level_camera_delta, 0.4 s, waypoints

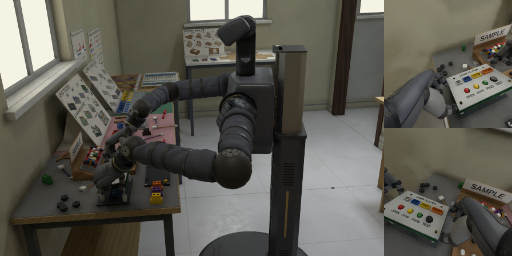R -297 587 1233, 5 92 -40, -100 3 -7, 30, tips 15 16 124, 14 78 125, 6 43 74, -10 40 66, -22 39 60. L -283 587 1057, 0 90 43, 100 -3 5, 30, tips 15 -16 124, 15 -78 125, 7 -43 74, -10 -40 66, -21 -39 59. Base. Camera 659, -1 35 94, 100 4 0

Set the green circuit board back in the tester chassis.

R503502500500501509499t503501500i501500500m500499499r500500500l500500500 L501504502501501508499t502499500i500501500m500500500r500500500l500500500 B500500500
